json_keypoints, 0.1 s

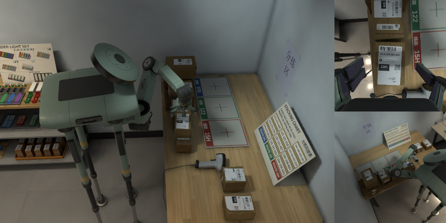R 494 25 227, 8 30 -95, 97 -25 0, 119. Base. Camera 126 -1177 1438, 16 71 -69, 97 -22 -1
{"arm": {"points": [484.3, -10.8, 340.7, 426.9, 42.3, 226.2, 561.4, 7.2, 226.9]}, "base": [0.0, 0.0, 0.000]}

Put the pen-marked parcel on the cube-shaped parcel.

{"arm": {"points": [484.2, -10.8, 310.5, 426.6, 42.4, 196.1, 561.2, 7.2, 196.5]}, "base": [-0.2, 0.2, 0.000]}
